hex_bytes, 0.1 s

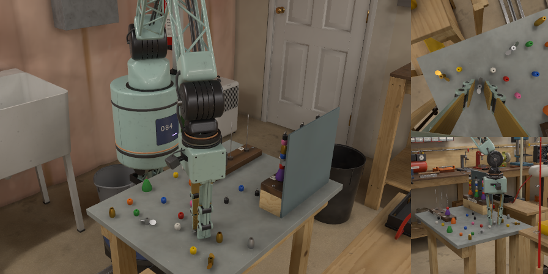R -7 657 859, 0 100 0, -32 0 95, 30. Camera 682, 0 43 90, 100 -1 0

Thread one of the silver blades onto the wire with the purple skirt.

800800800800800800F2F
